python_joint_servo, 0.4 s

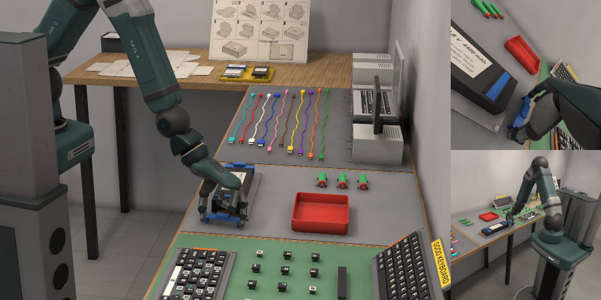R joints 96 29 127 -15 -13, 13 -486 17, -13 -1 -99, 7 -100 1, 48, tips 15 5 124, 15 90 125, 7 45 63. Torso joints 625. Base. Camera -1256 -999 681, 87 35 -35, 37 -93 0
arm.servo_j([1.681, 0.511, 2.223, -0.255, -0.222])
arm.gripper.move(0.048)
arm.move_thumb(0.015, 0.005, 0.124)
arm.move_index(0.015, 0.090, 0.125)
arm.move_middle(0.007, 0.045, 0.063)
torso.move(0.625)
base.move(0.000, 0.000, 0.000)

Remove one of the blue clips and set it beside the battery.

arm.servo_j([1.681, 0.479, 2.227, -0.228, -0.221])
arm.gripper.move(0.058)
arm.move_thumb(0.015, -0.004, 0.124)
arm.move_index(0.016, 0.097, 0.125)
arm.move_middle(0.007, 0.044, 0.068)
